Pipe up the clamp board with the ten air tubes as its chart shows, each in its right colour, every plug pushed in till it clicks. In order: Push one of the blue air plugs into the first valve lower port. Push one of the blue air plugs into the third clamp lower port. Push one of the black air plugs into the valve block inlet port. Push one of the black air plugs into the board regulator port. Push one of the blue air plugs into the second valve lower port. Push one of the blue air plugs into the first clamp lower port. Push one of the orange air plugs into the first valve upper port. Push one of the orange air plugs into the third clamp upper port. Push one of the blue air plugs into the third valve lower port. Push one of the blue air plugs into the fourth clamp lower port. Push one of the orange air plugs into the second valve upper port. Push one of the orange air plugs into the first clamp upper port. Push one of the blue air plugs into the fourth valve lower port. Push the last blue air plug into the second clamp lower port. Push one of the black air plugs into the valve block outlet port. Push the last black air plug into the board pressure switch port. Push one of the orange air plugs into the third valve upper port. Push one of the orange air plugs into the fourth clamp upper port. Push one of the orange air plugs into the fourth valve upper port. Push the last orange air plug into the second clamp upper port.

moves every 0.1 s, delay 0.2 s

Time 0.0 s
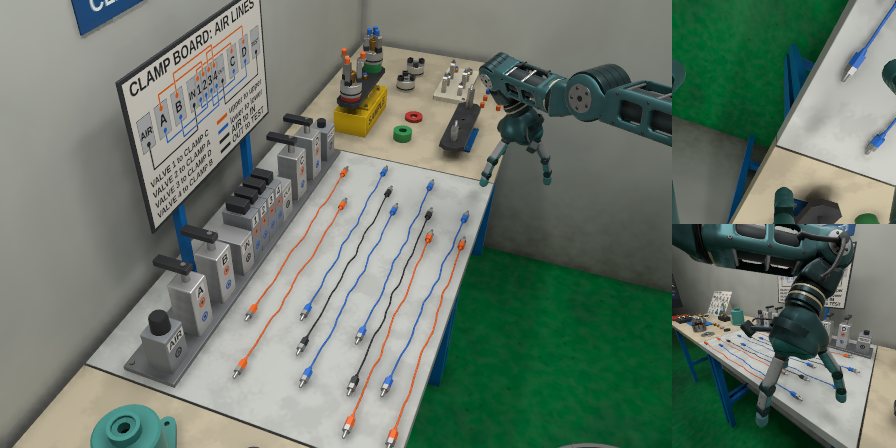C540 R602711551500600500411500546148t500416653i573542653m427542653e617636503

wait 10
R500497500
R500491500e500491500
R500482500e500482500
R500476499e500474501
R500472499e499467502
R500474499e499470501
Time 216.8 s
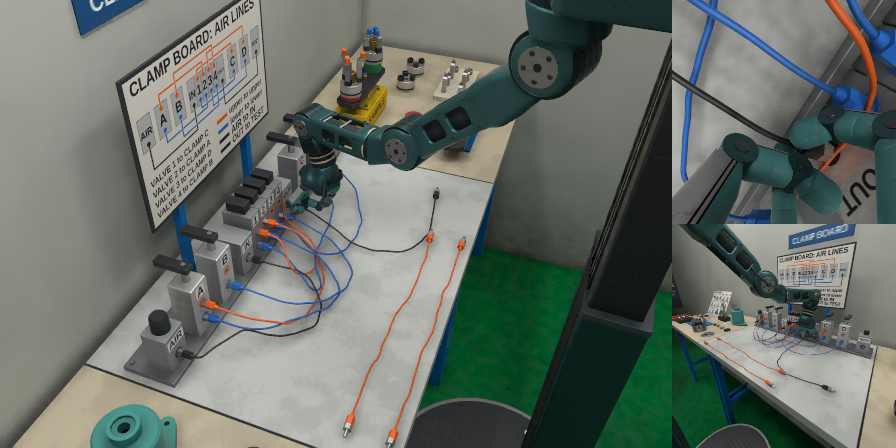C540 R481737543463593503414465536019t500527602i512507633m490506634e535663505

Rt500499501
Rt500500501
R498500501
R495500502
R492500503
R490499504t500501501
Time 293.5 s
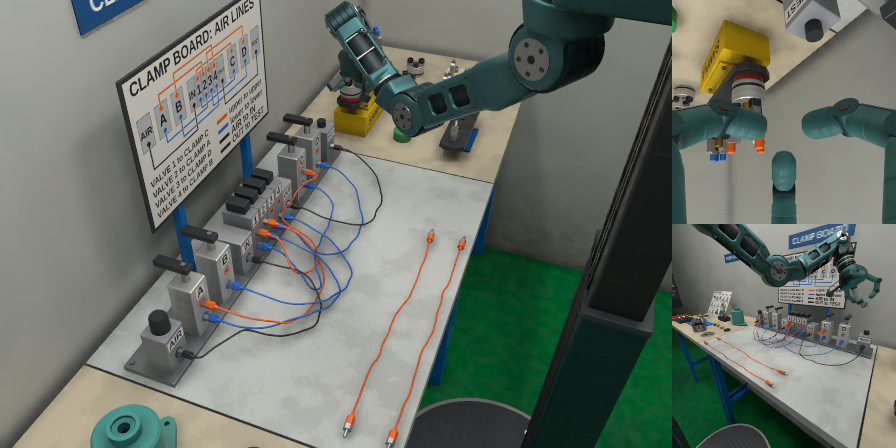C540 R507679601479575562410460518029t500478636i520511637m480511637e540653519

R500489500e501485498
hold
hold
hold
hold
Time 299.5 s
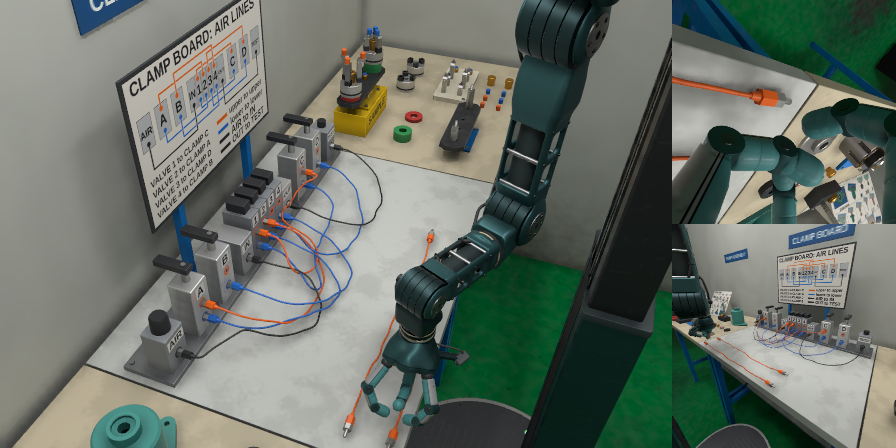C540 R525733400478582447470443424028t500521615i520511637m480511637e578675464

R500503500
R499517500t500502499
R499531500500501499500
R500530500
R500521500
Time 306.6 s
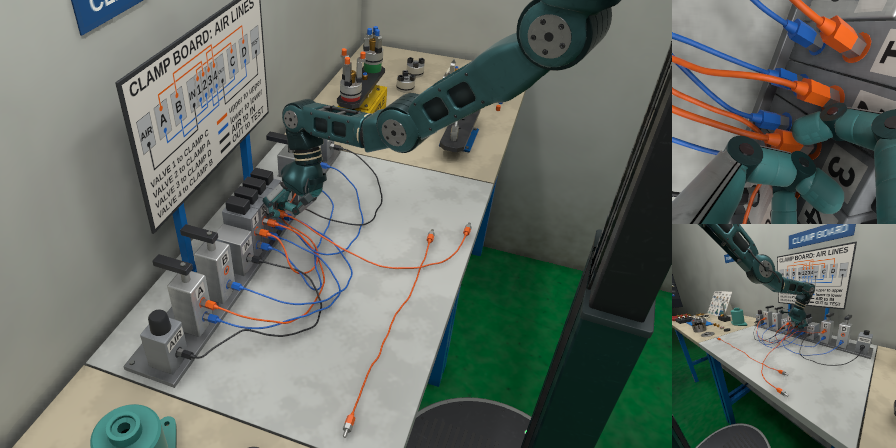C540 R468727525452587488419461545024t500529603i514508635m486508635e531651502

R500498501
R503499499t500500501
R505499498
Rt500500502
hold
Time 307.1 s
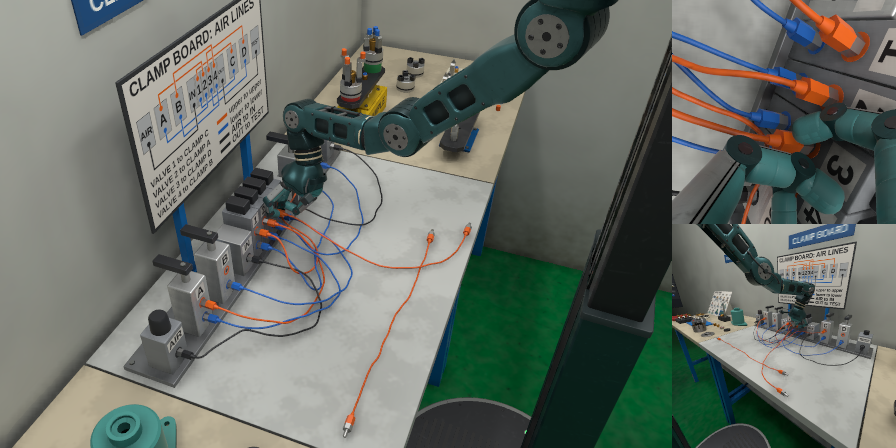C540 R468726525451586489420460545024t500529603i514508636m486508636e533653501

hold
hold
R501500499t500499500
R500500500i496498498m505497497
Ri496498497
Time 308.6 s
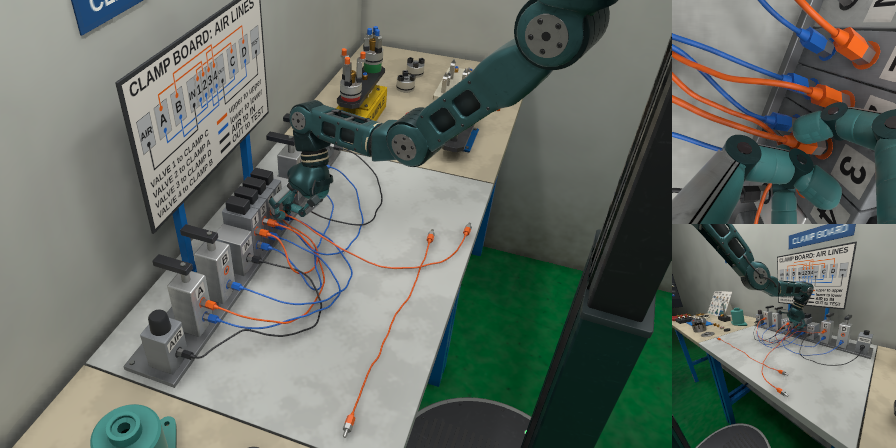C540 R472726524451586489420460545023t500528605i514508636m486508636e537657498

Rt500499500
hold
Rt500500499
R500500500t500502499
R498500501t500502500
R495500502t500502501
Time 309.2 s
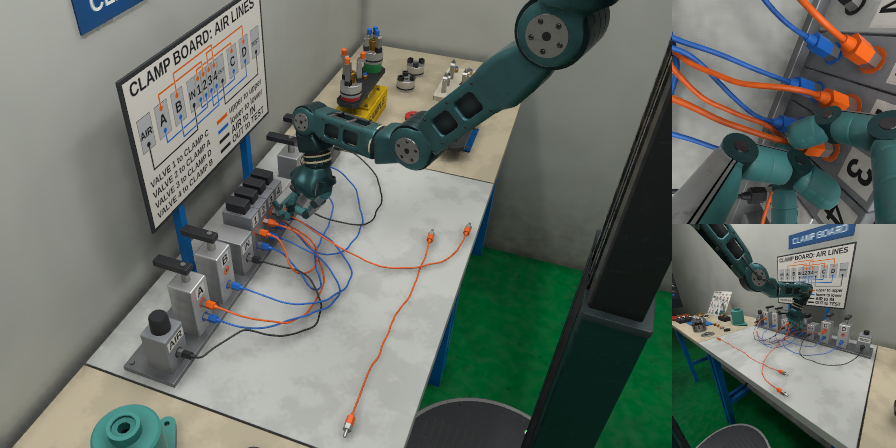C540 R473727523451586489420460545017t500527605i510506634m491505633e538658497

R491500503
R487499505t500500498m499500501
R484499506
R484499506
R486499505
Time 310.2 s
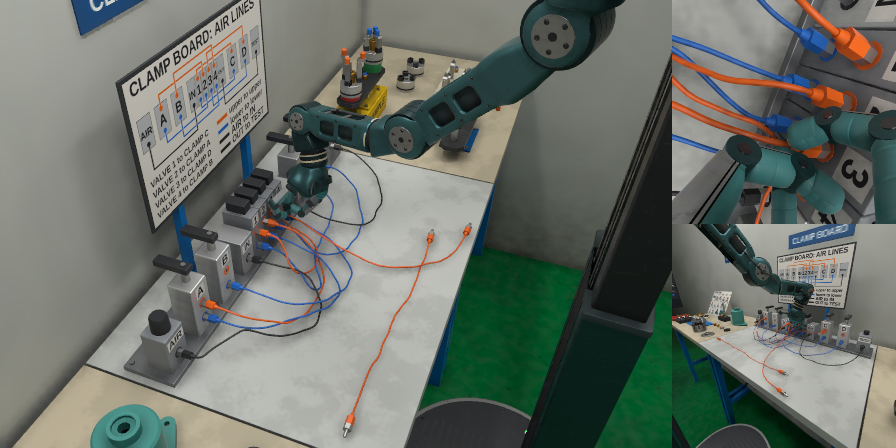C540 R471727524452587489420461545018t500529603i510506632m491505632e534654500

R498498500
R501499499t500500498
hold
hold
R501497500t500496505i497498503m502499503
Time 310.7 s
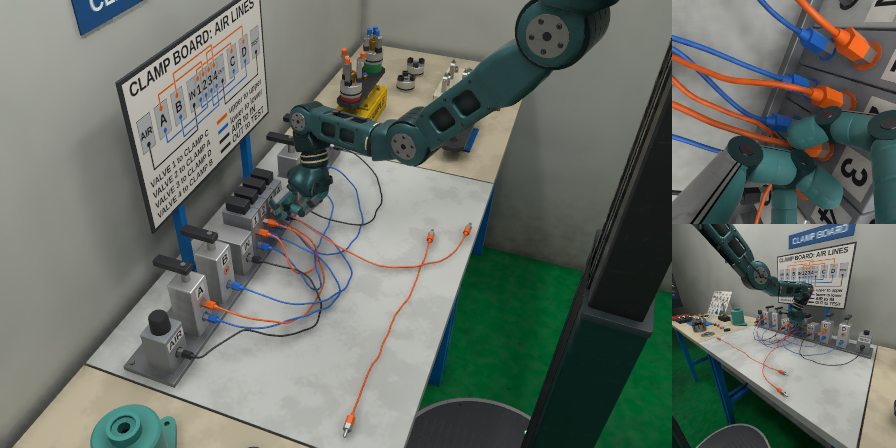C540 R471727524451586489420460545018t500529605i510506633m490506633e537657498

R503496500501501501500t500472527i502501504m497502504
R506494501503504503500t500455531i508505503m492505503
R511493502504507503500t500456524i512507501m488507501
R520494502504512502500t500471511i509505500m492505500
R526496501504516502500t500488503i504502499m497502499
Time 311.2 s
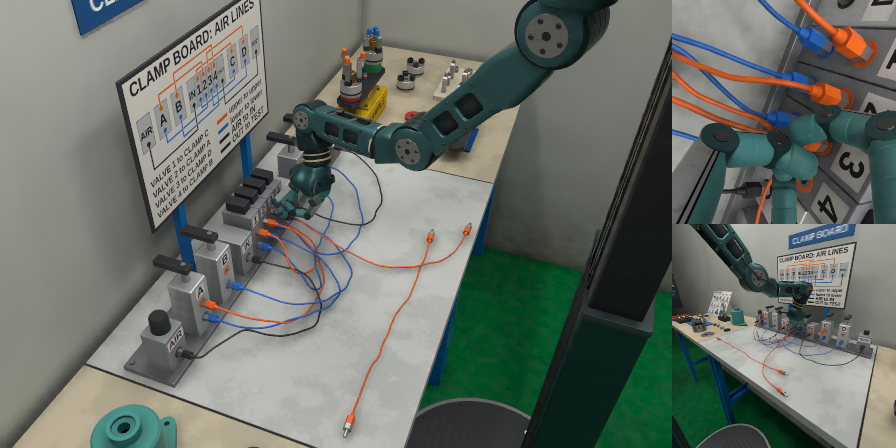C540 R472725524449586492422457546006t500506627i512507637m487507637e540659497

R531498501504518502500i500500499
R534499502504519501500
R539501502503519500500
R541502502503519500500
R544503503502520499500
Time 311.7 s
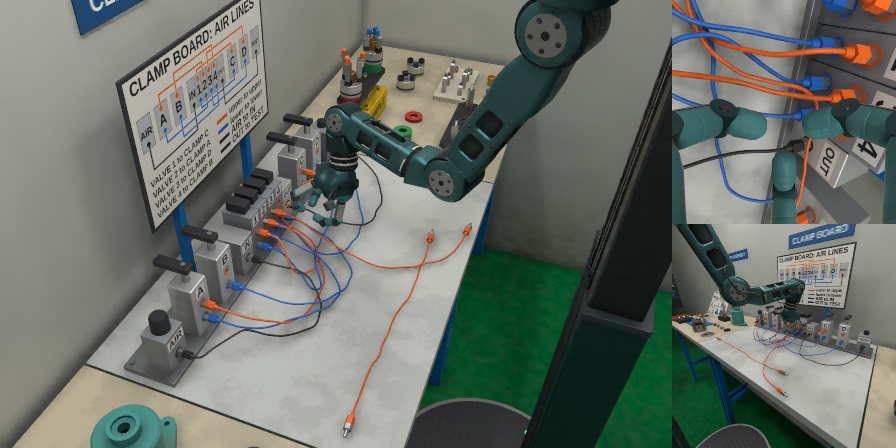C540 R486723526447584514439451562029t500478637i520511637m480511637e556670486

R546503503502520498500
R549504502502519498500
R549504502502519498500
R550505503501519498500
R550505503501519497500
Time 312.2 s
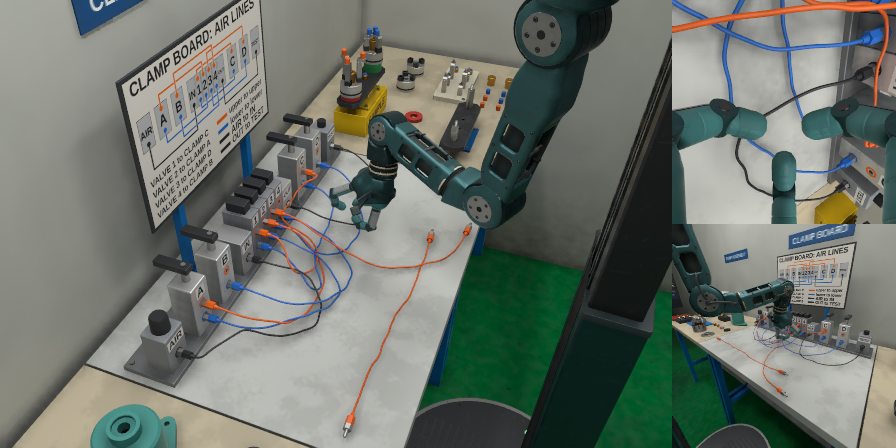C540 R510724528457584534463449578029t500478637i520511636m480511637e573675473

R550505503502519497500
R550505503502519497500
R550506502501519496500
R548506503501519496500
R546506503502520496500
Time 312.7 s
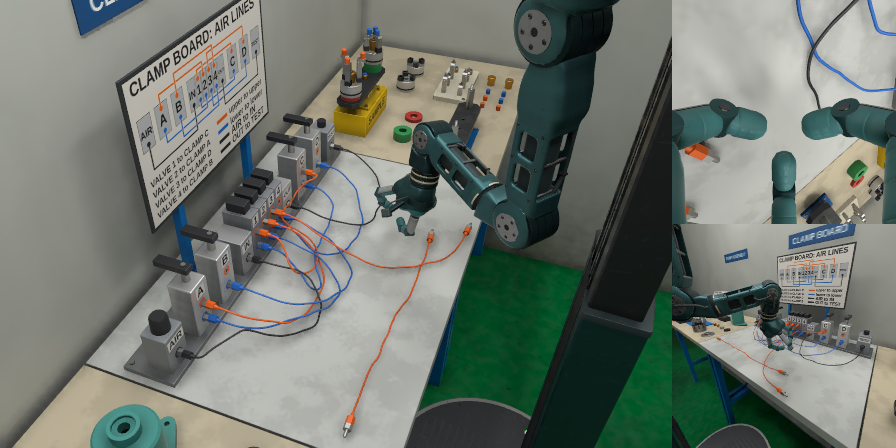C540 R538727529475584548490448585029t500478637i520511636m480511637e583675460

R544506503502520496500
R541506502502519495500
R538506502501519495500
R534506502501519495500
R529506502501518495500
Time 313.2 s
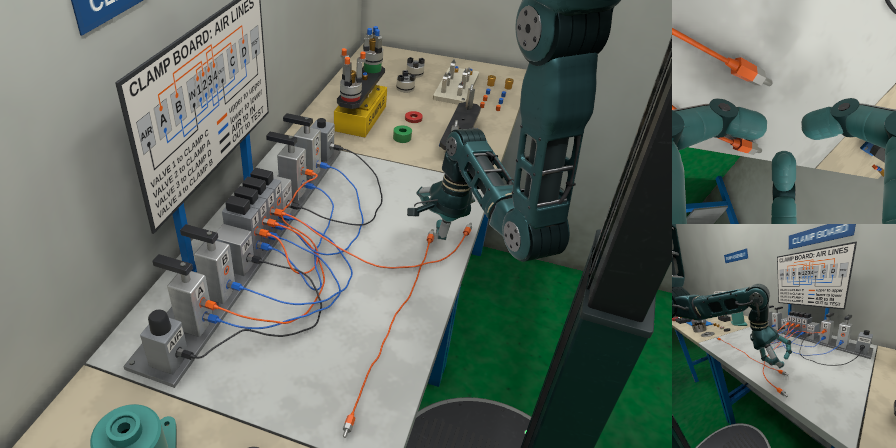C540 R563730531499584555516446583029t500478637i520511636m480511637e584674451

R521507501501514495500
R514506501500510495500
R507504501500505496500
hold
hold
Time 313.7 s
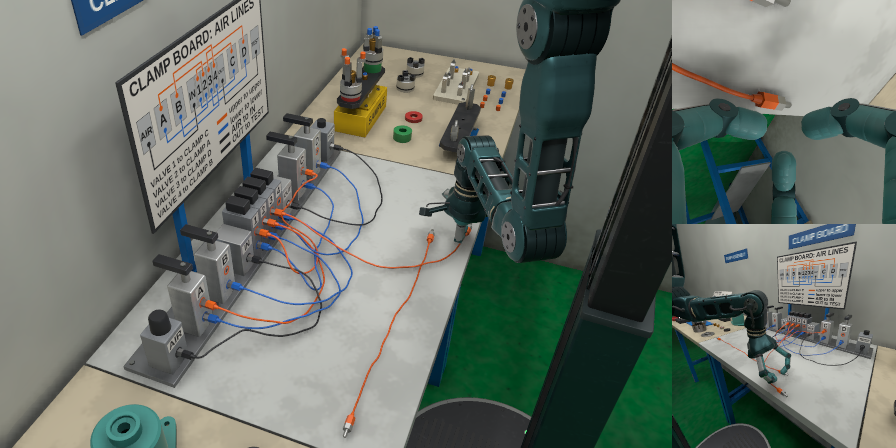C540 R577733532522582553534443575029t500478637i520511636m480511637e582674450

hold
Rt500507507
hold
Rt500515498
Rt500519490
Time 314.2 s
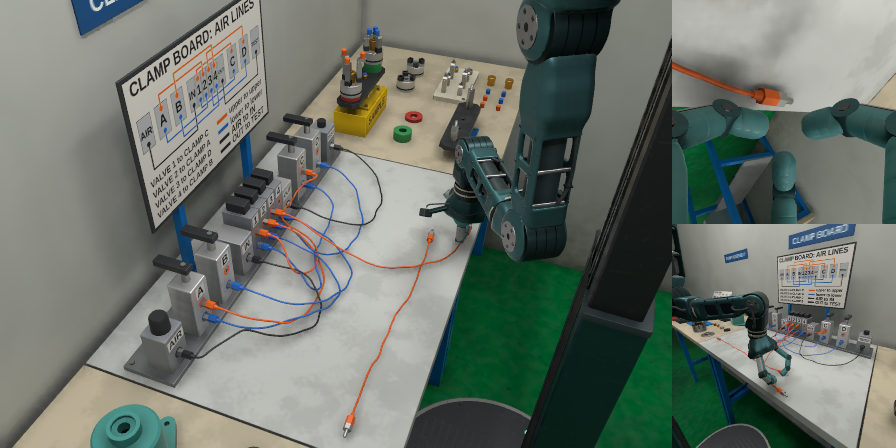C540 R577733532524582552534442574027t500481641i520511636m480511637e583674450

Rt500519490
Rt500518488
Rt500516487
Rt500515486
Rt500514486
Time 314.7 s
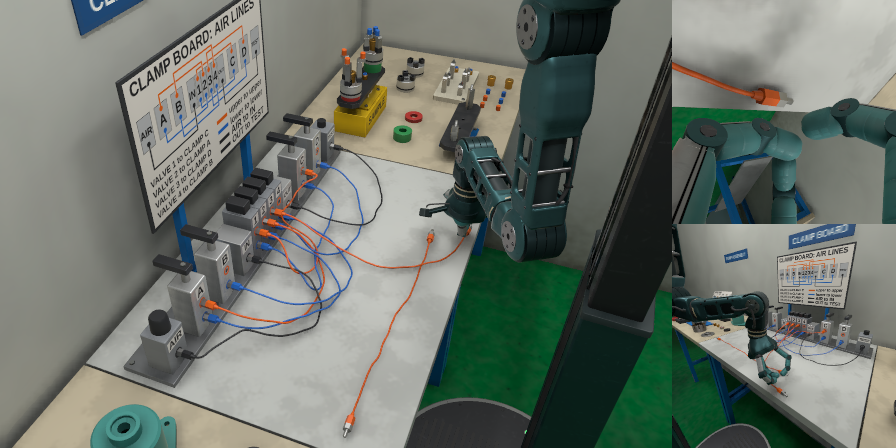C540 R577733532524582552534442575019t500507629i520511636m480511637e583674450

Rt500512486
Rt500511488
hold
R500502500
R499517501500501500500
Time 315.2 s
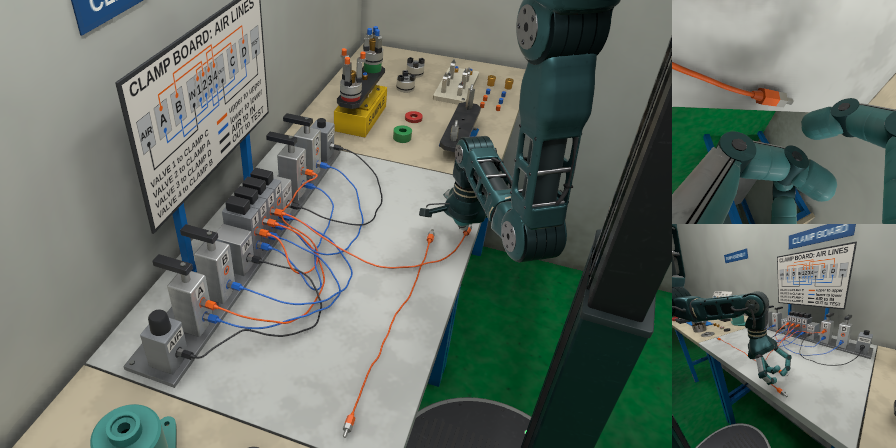C540 R577733532524582552534442575032t500527608i520511636m480511637e583674450

R499531501500503500500
R500530501
R500520500
R500511500
R500506500
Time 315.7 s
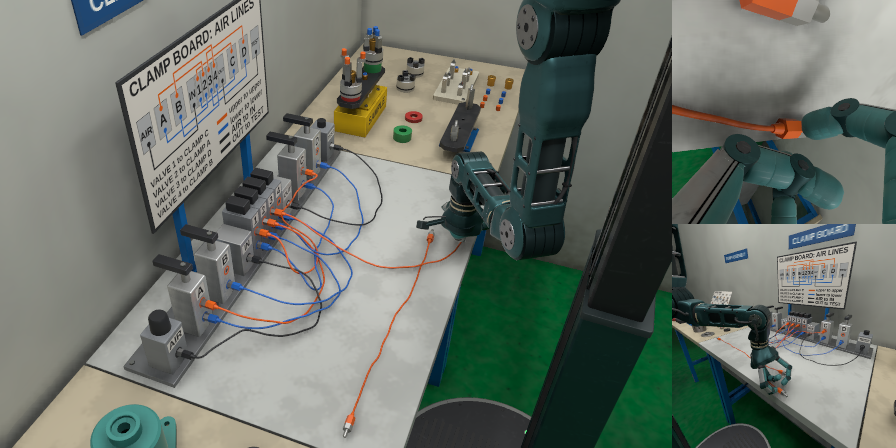C540 R577744532525582552536442574034t500530606i520511636m480511637e582674452

hold
hold
hold
Ri494496502m506496502
Ri491495498m508495499
Ri489494492m511494492
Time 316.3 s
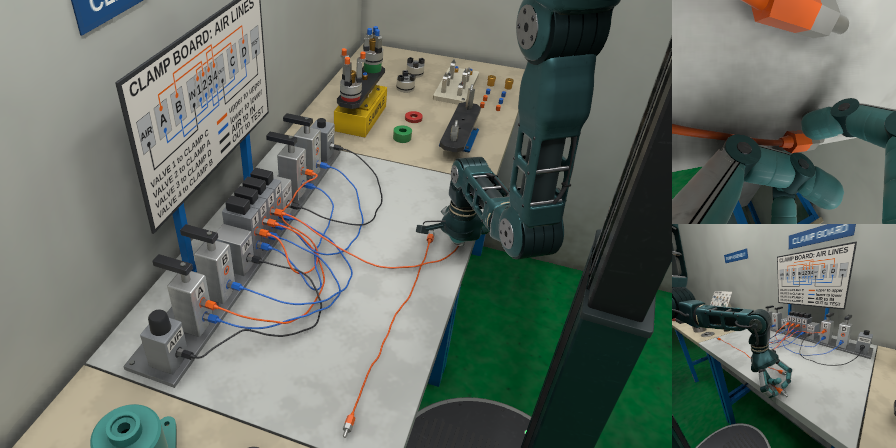C540 R577746532525582552536443574034t500530606i520511636m480511637e582674452

Ri489494491m511494491
Ri489494491m511494491
Ri489494491m511494491
Rt500499499
hold
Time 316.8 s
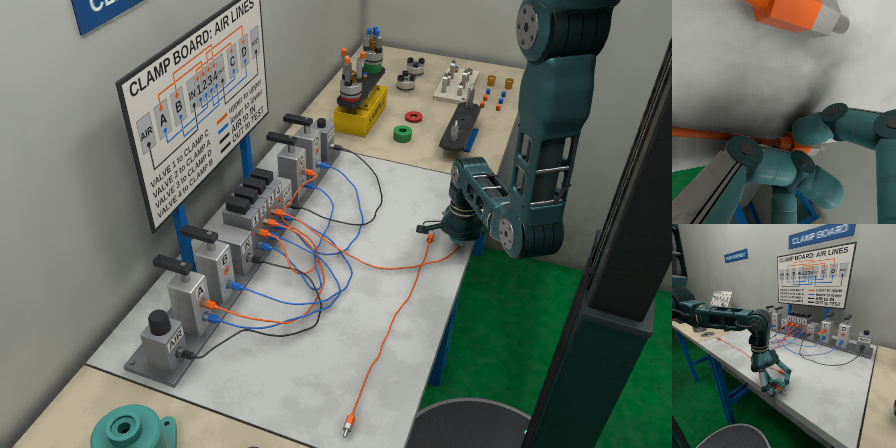C540 R577746532525582552536443574025t500530606i514508635m486508635e582674452

hold
R498493501500498500500t500500501
R495486504501495500500
R490483508501489499500
R484483511501484497500
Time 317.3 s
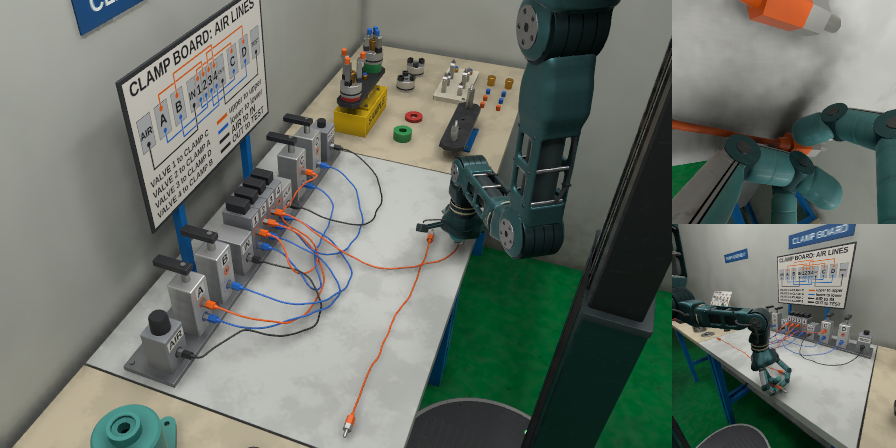C540 R577744533524582552534442574024t500529606i514508634m486508635e582674452

R479482516501482496500
R475483518500482496500
R472483521500482496500
R469483522500482496500
R467482523500482496500
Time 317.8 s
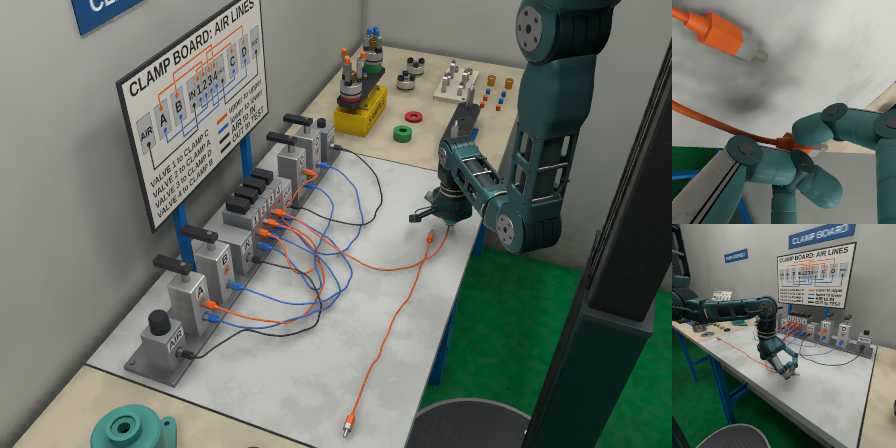C540 R566735540512580559508440580024t500529606i514508634m486508635e582675457

R466482524500481496500
R465483525500481496500
R463483526500482496500
R462482527500482496500
R462482527500482496500
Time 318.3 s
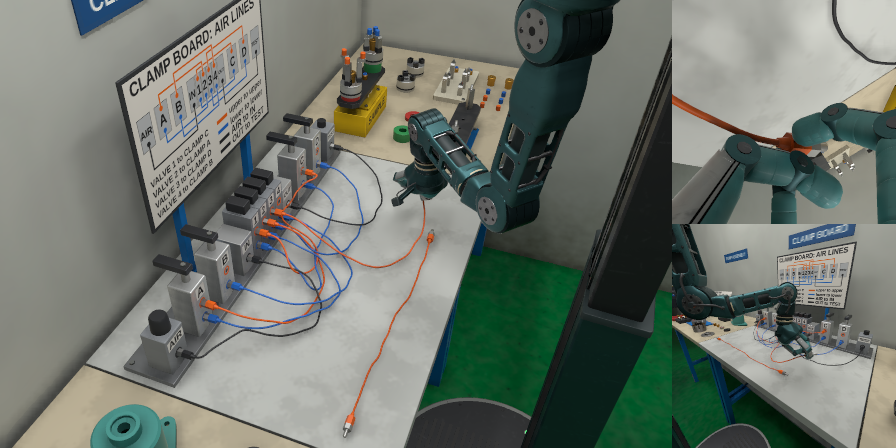C540 R548726553498580561476441577024t500529606i514508634m486508635e576675472

R463482526500482496500
R463483526500482496500
R463483526500482495500
R464483525499482495500
R465483524499482495500
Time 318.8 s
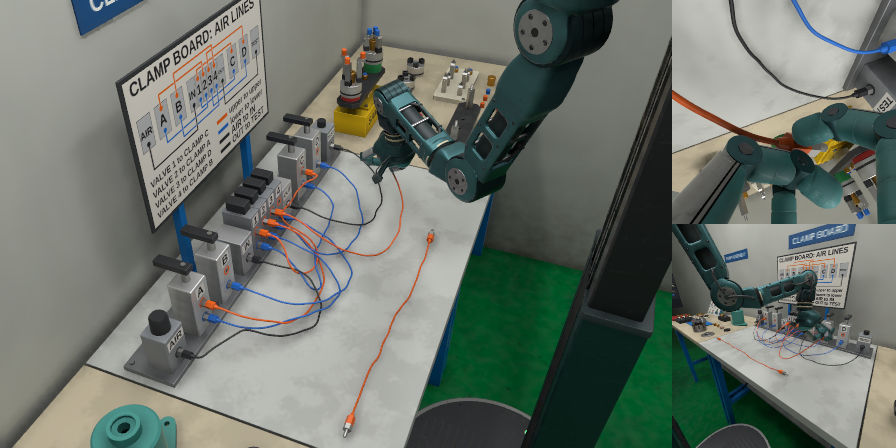C540 R527717567484580557448444564024t500529606i513508634m486508635e565671489

R467483524499482495500
R468484522499482495500
R471485520499482495500
R474486518499482495500
R478488515498483495500
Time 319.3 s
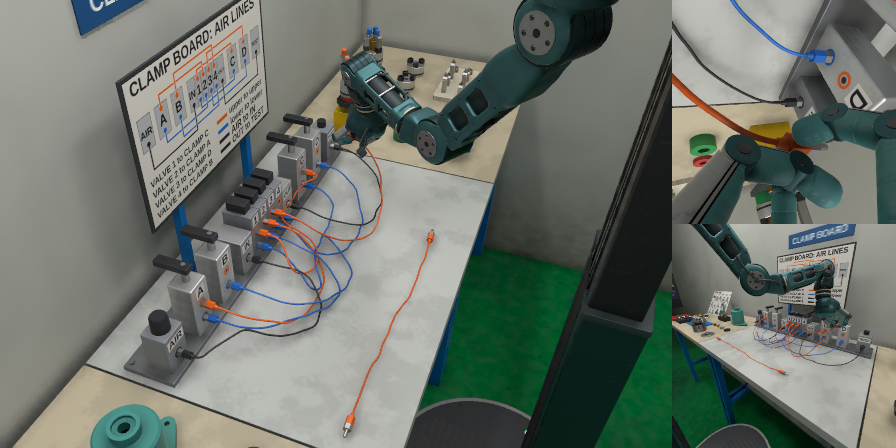C540 R509708579474583549425451544024t500529606i513508634m486508635e551660505

R484490511498486496500
R490493507498489497500
R495495503498494498500
R498495501499498499500
R499497500
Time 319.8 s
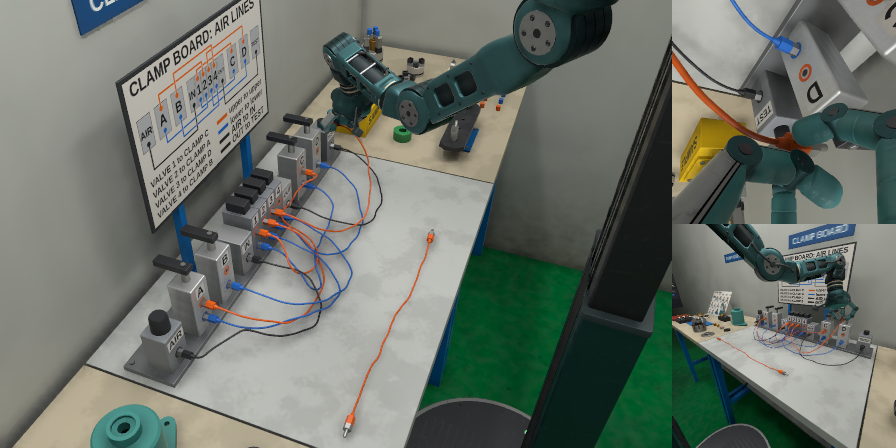C540 R500703585469587538412459524024t500529606i513508634m486508635e542650515

hold
hold
hold
R500502500
R500507500e499506501
R500515500e499514501
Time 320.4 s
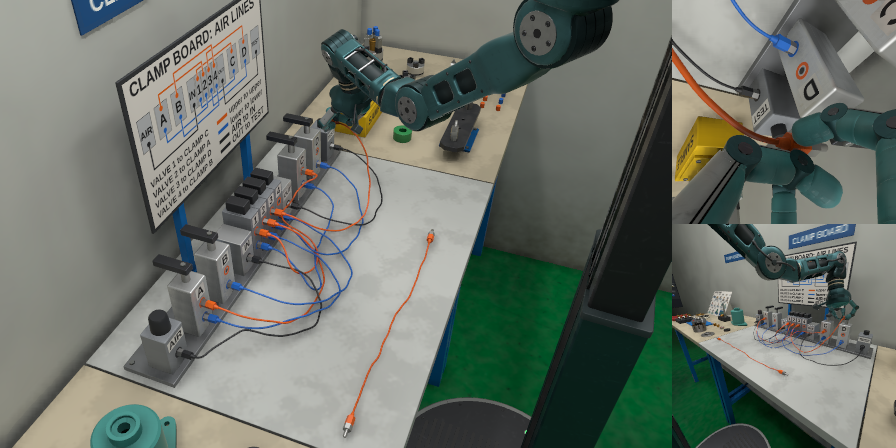C540 R500702585470588538412459524024t500529606i513508634m486508635e542648516

R500522500500499499500e499520501
R500526500e500521500
R500524500500500500500e500521500
R500520499e500520500
R500517499e500519500
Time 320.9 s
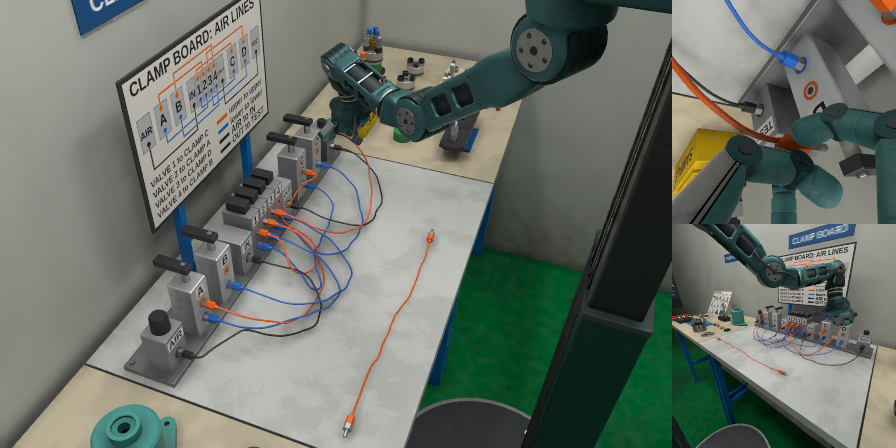C540 R500711586470588537411460523024t500529606i513508634m486508635e541655516

R500518500e500519500
R500520500e500520501
R500520500e500520501
R500516500e500520501
R500508500e500516501
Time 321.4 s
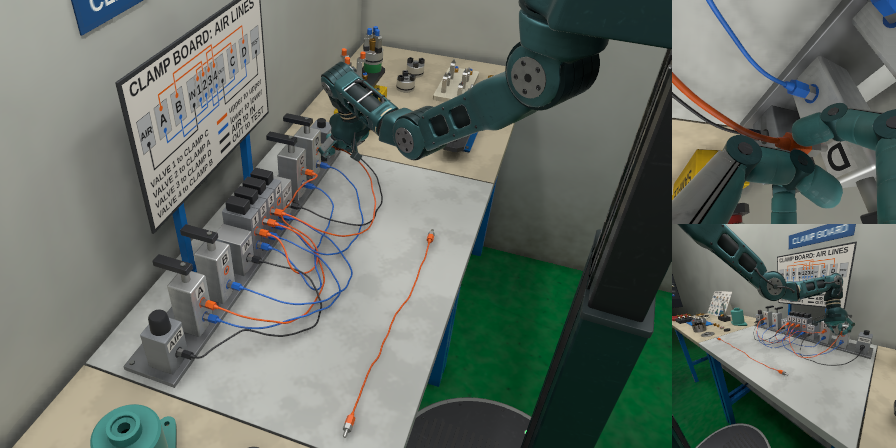C540 R500722585470588537412460524024t500529606i513508634m486508635e541666516

R500502500
hold
hold
hold
R499501501499500499500
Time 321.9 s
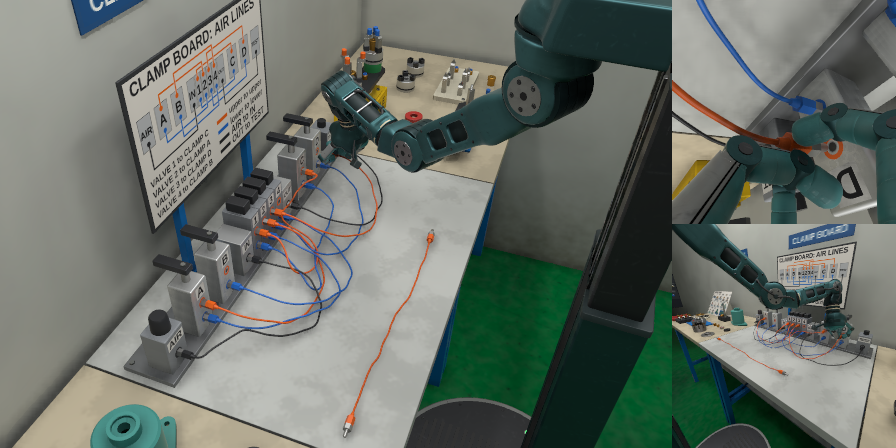C540 R500726586470588537412460524024t500529606i513508634m486508635e541672516

R497501502498499498500
R494500502499499498500
R493500502
R493500502
R493500503
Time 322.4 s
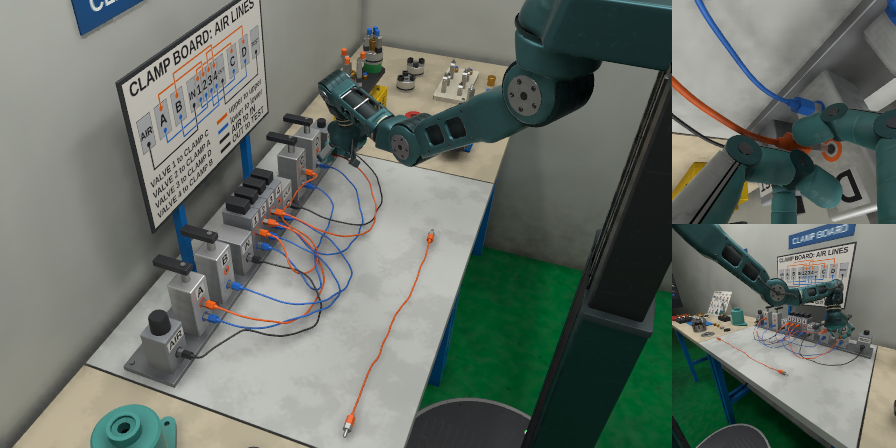C540 R498726586471589536411462523024t500529606i513508634m486508635e540669517

R492500503
R491499503
R489499504
R488499505
R486498505
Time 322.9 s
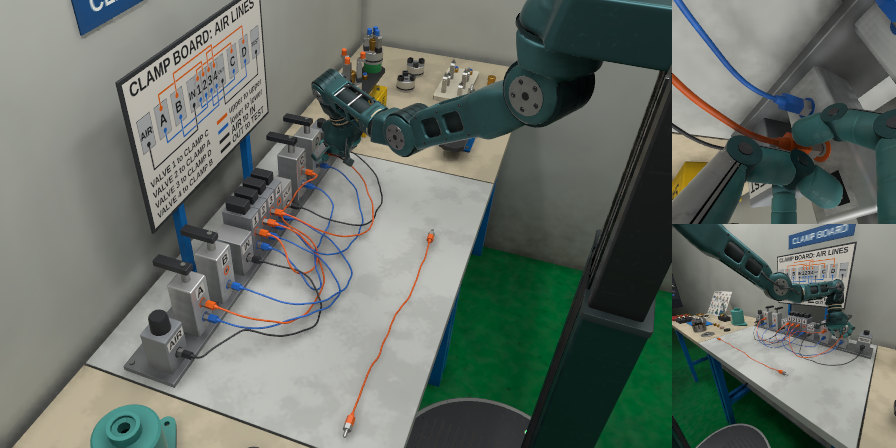C540 R495727587472589536410462524024t500529606i513508634m486508635e537665519

R486497504
R489498503
hold
R494498501t500500497
R499498500
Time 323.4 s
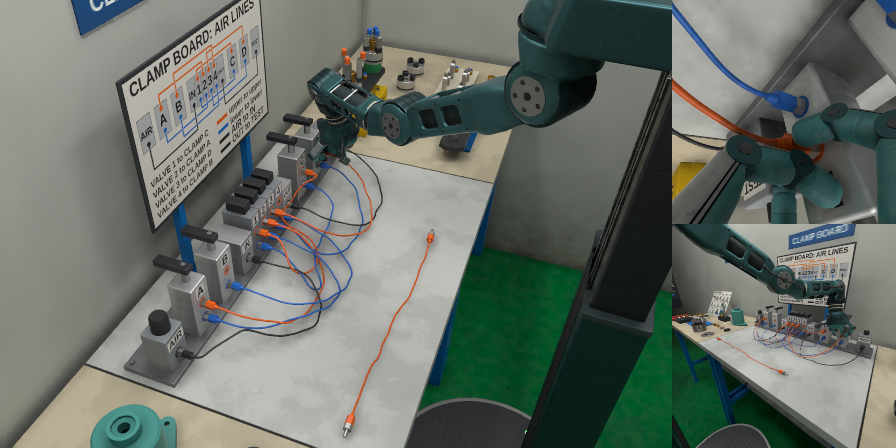C540 R494727588473589535410463524024t500529606i514508633m486508633e534660522

R502499499
R503499497
R503499497
hold
hold
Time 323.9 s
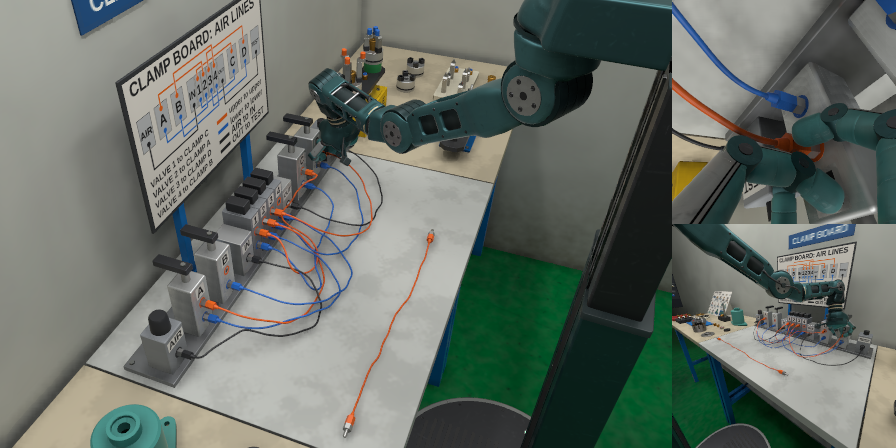C540 R494727588471589536411462523024t500529603i513508634m486508634e536664520

R502497497t500500501i494497496m506497496
R504494496501500501500t500499500i499500500m501500500
R506486493504500503500t500499500i501500500m499500500
R509477490507500506500t500498500i501501499m499501499
R509472488509500508500t500494506i502501499m498501499
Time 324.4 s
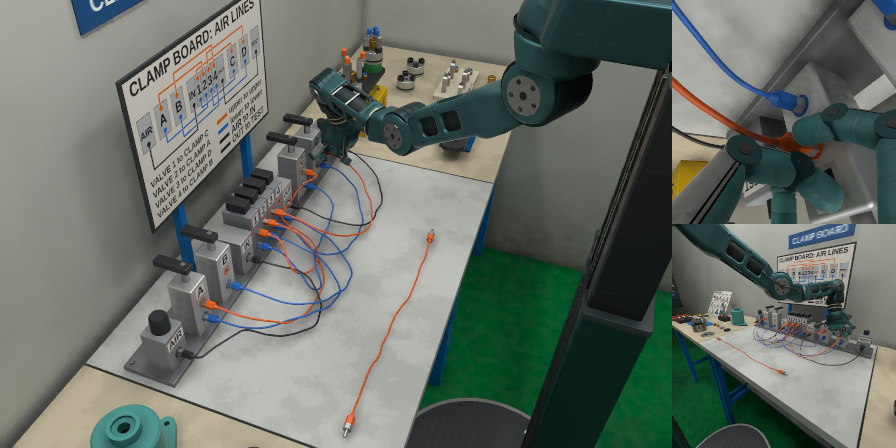C540 R494726588471589536411461523024t500529604i514508635m485508635e537666519

R509476488509500507500t500477520i508505501m492505501
R505486493506500504500t500462526i511506502m489506501
Rt500462523i508505502m492504501
Rt500475513i504502501m497502501
Rt500486507i499500501m501499501
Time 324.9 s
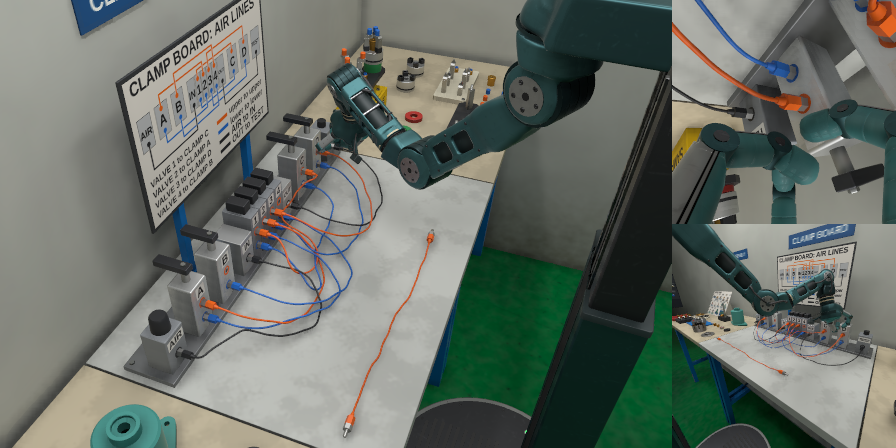C540 R498714583462580547415450517020t500508622i520512635m479512636e544679509

R500499500t500493503i498499500m503498500
R500494500i496498500m504498500e500496500
R500487500t500497501i496498500m504498500e500488500
R500480500e500481500
R500475500t500499500e500478500
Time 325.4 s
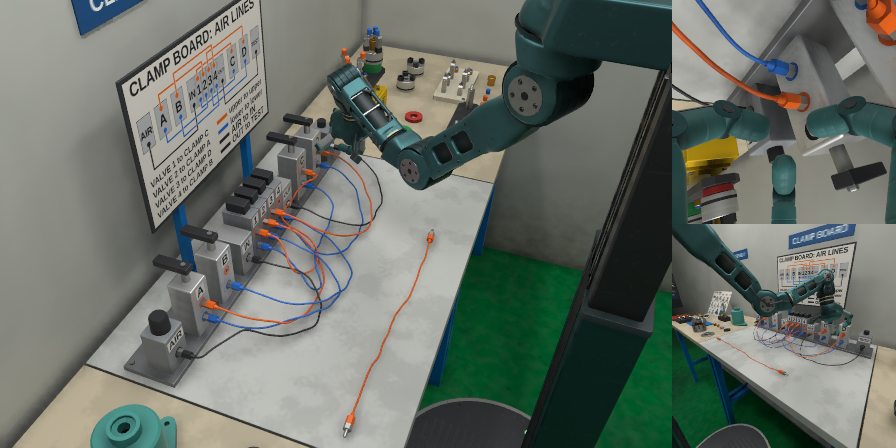C540 R498714583462579548415450517032t500479636i522513636m478513636e544678509

R501475500e500478500
R500476500e500478500
R500479500e500479500
R500480500e500480500
R500482500e501481499
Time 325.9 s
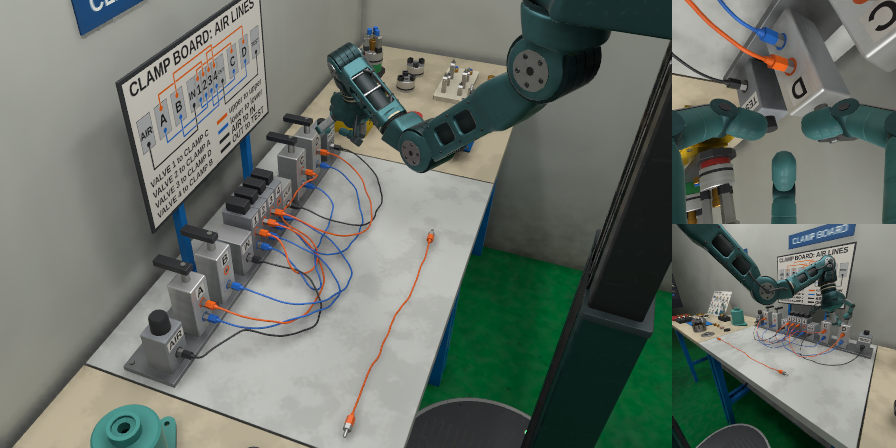C540 R498701583462579548415449517028t500478636i520511636m480511636e544667510

R500486500e501481498
Re501488498
hold
R500500500
hold
